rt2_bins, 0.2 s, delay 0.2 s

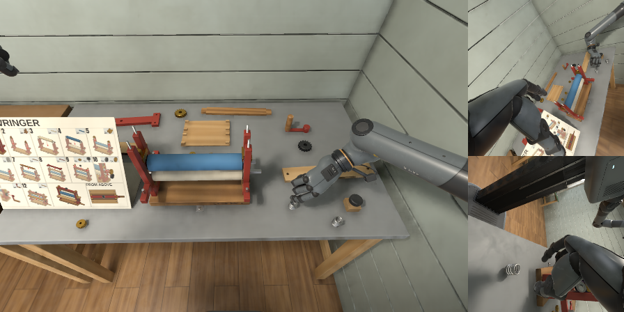R 477 -191 100, 28 49 -82, -76 64 13, 26, tips 17 17 123, 26 75 125, 6 44 75, -13 40 67. L 370 349 524, 1 -1 -100, -82 57 -1, 96, tips 17 13 122, 29 -106 123, 6 -107 125, -18 -107 121. Base. Head 0 50. Camera 127 0 681, 64 0 -77, 0 -100 0

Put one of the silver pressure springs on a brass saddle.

0 126 127 117 128 128 128 187 128 128 128 128 128 128 128 128 128 128 128 128 128 128 128 128 128 128 0 128 128 128 128 128 128 128 128 128 128 128 128 128 128 128 128 128
